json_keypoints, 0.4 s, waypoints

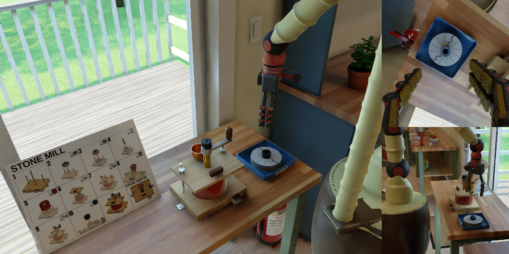R 443 187 220, 0 0 -100, -82 58 0, 90. Camera -508 666 892, 81 -16 -56, -23 -97 -5
{"arm": {"points": [442.5, 186.3, 340.1, 487.4, 155.2, 220.0, 397.9, 218.3, 220.2]}}

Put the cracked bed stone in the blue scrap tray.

{"done": true}
